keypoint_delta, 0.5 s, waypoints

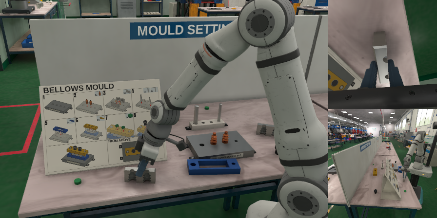R -66 577 752, -34 94 2, -6 0 -100, 20. Base. Camera 622, 1 43 90, 100 -2 0

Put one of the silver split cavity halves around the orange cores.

R517456505504499499498499522 B500500500
